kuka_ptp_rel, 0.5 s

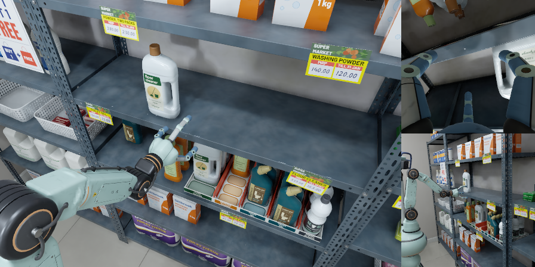R joints 2 0 132 5 -43 -45, 573 -35 409, 99 -10 -7, 12 66 74, 125, tips 0 -70 147, 61 35 146, -61 36 147. Torso joints 313. Base. Camera -39 -377 1071, 66 30 -69, 41 -91 0

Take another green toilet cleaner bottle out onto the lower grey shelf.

PTP_REL {A1 12.06, A2 5.23, A3 2.55, A4 -16.10, A5 -6.81, A6 30.53}
GRIP(124.7)
